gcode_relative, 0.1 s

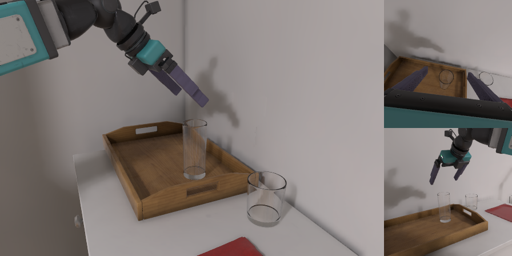R 717 196 236, 70 5 -71, 8 -100 0, 128. Camera 433 -462 395, 39 86 -33, 91 -41 0

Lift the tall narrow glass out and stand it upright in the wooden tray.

G91 G1 X0.0 Y-1.0 Z0.7
